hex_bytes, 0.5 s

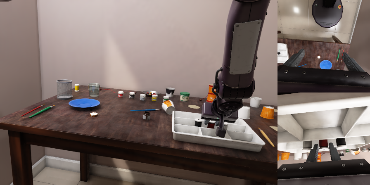R 302 272 709, 13 66 74, -98 0 18, 30. L -257 -114 557, 0 100 0, -98 0 18, 110. Camera 317, 2 24 97, 100 -7 0

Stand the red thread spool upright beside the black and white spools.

774805786800800800AD77FC7FC801800800800000
